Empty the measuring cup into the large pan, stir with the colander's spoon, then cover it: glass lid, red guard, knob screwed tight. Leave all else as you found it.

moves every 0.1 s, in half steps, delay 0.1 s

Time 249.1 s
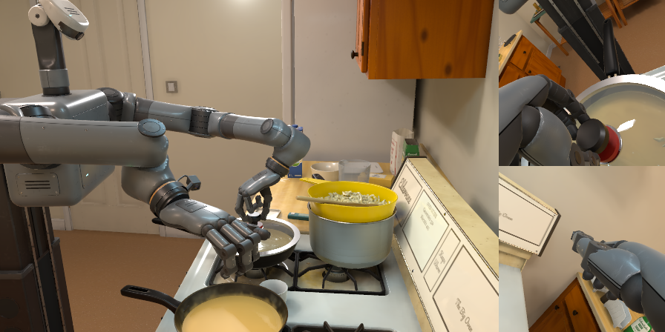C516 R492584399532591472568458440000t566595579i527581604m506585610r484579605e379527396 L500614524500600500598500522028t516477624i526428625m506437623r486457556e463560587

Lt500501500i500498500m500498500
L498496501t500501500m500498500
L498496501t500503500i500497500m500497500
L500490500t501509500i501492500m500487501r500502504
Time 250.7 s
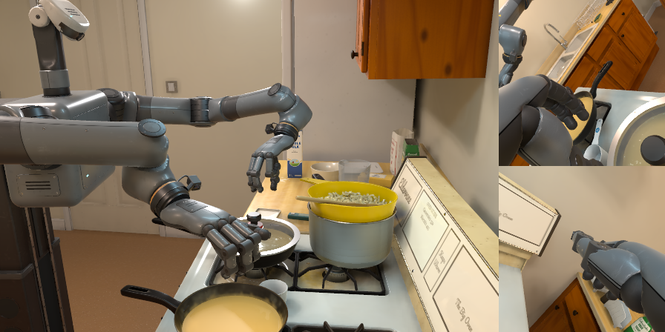C516 R492584399531591472568458440000t566595579i527581604m506585610r484579605e379527396 L508590518495596473560524577050t517487624i527420625m506420625r487460567e461554601

L524468485476438512500
L527474482476438512500
L530480477476438512500
L536486474478436511500e476496537
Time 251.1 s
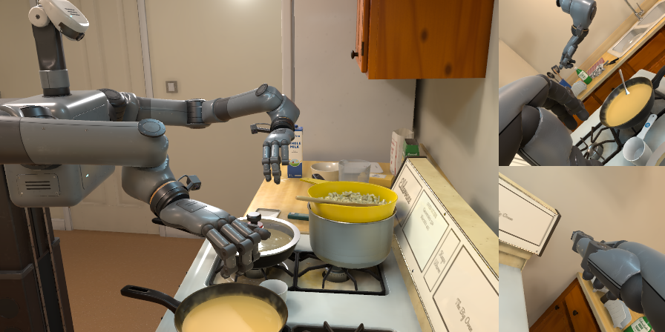C516 R492584399532591472568458440000t566595579i527581604m506585610r484579605e379527396 L514583514503590457516542589050t517487624i527420625m506420625r487460567e455558612

L539492472478438511500e482484529
L532496475481452509500
L524500479485464505500
L521502482490468504500
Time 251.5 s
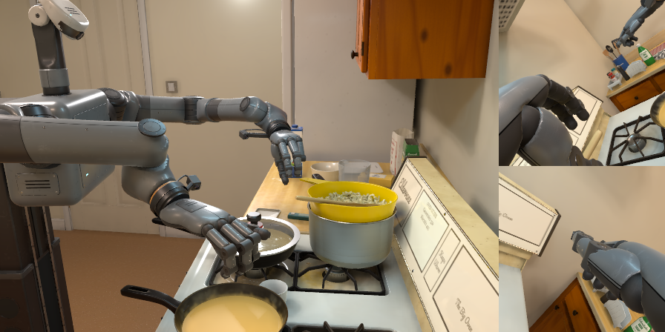C516 R492584399532591472568458440000t566595579i527581604m506585610r484579605e379526396 L522581508515584448476554580050t517487624i527420625m506420625r487460567e451555618

L521500484490468504500e503460503
L517500486490474504500e503494497
L508500482490482504500e499538496
L509502486493482504500
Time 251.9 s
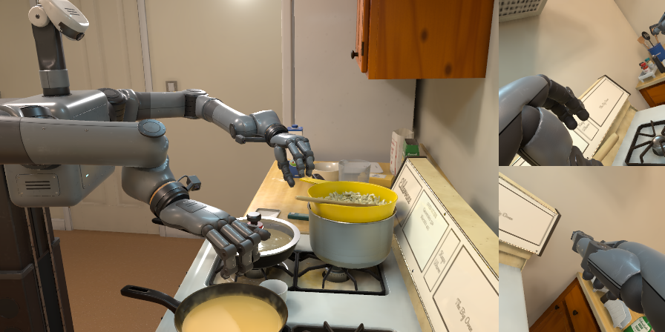C516 R492584399531591472568458440000t566595579i527581604m506585610r484579605e379527396 L527581504523581446458559569050t517487624i527420625m506420625r487460567e451550618

L513502491493480504500
L516500494493478504500
L515500493493480504500
L512500492494484502500
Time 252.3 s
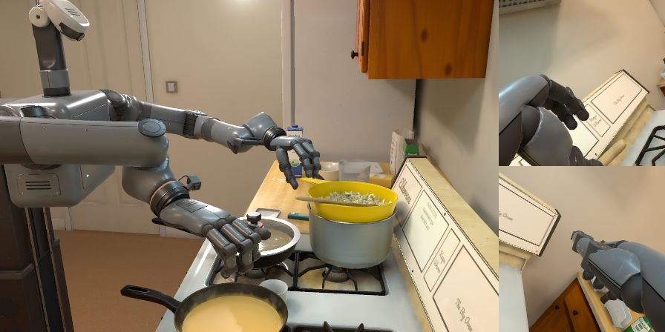C516 R492584399531591472568458440000t566595579i527581604m506585610r484579605e379527396 L530581502529579445446560559050t517487624i527420625m506420625r487460567e450567614

hold
hold
hold
hold
